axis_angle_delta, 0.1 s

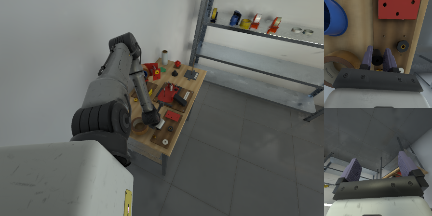R 596 -165 423, 7 10 -99, -98 -16 -8, 94. L 175 480 58, 24 29 -93, 77 -64 0, 27. Base. Head 86 54. Camera 165 73 788, 4 58 -81, 100 -7 0

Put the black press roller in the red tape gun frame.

left position: 0.1 0.1 0.6; gripper: 0.1
base: 0.0 0.0 0.0
